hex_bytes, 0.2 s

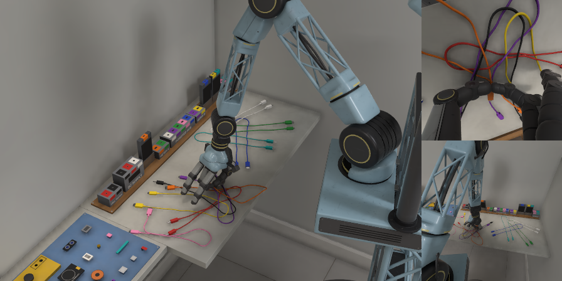R -17 1446 1597, -15 99 -8, -76 -16 -63, 0, tips 0 -12 159, 30 107 170, 0 7 162, -30 105 171. Base. Camera 2290, -1 61 79, 100 2 0

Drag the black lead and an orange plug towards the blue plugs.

7977917FD815790A98FFF8008008008007CD8188007F37F98007DA817800800800
